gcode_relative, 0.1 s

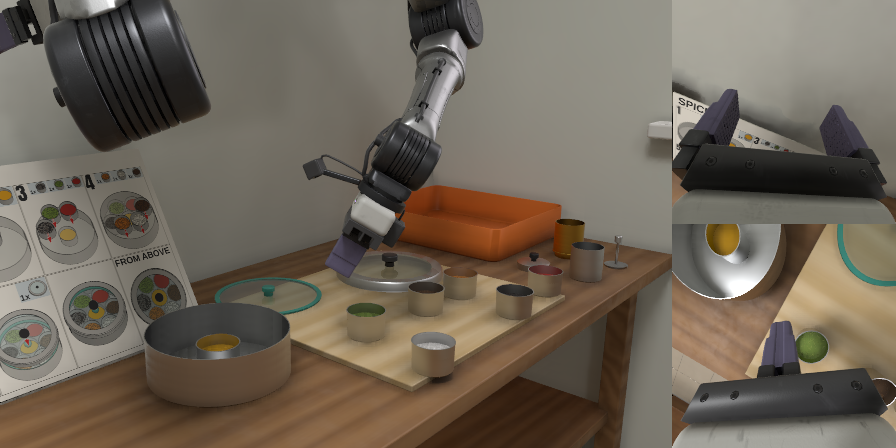R -29 -168 130, 39 32 -87, 57 -82 -4, 0. L 281 79 441, 95 14 -27, 18 -98 12, 94. Base. Camera -601 572 429, 60 -76 -25, -79 -62 0

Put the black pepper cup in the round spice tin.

T1 G91 G1 X-9.1 Y-17.8 Z0.2 A-1.2 B-2.1 C-3.1 S0.2
